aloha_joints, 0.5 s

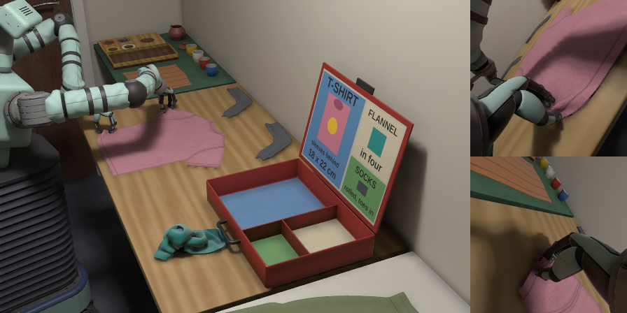R joints 101 43 -85 78 80 -61 70, 684 -59 794, -1 0 -100, 96 27 -1, 18, tips 13 22 105, 18 52 106, 3 53 105. L joints 124 29 -104 124 -152 74 -92, 410 -70 793, 0 0 -100, -87 49 0, 19, tips 12 -21 105, 17 -53 105, 3 -52 105. Torso joints 121. Base. Camera -410 -2005 1882, 51 69 -51, 80 -60 -2
[2.165, 0.512, -1.813, 2.169, -2.658, 1.299, -1.597, 0.24, 0.012, -0.021, 0.105, 0.017, -0.053, 0.105, 0.003, -0.052, 0.105, 1.762, 0.743, -1.481, 1.363, 1.402, -1.063, 1.227, 0.22, 0.013, 0.022, 0.105, 0.018, 0.052, 0.106, 0.003, 0.053, 0.105, 0.121, 0.000, 0.000, 0.000]

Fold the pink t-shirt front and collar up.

[2.159, 0.507, -1.816, 2.145, -2.652, 1.285, -1.608, 0.00, 0.013, -0.032, 0.105, 0.017, -0.043, 0.106, 0.003, -0.043, 0.105, 1.758, 0.740, -1.483, 1.356, 1.403, -1.060, 1.222, 0.00, 0.013, 0.034, 0.104, 0.018, 0.040, 0.105, 0.003, 0.043, 0.105, 0.120, 0.000, 0.000, 0.000]
